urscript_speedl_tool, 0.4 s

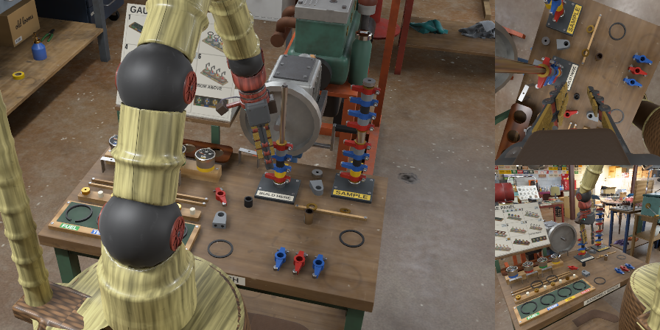R 62 863 1235, 21 98 3, 14 0 -99, 43. Camera 1806, 1 59 81, 100 -2 0

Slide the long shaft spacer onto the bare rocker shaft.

speedl(in_tool([0.073, 0.092, 0.091, 0.12, -0.40, -1.16]), a=5)
rq_move(172)
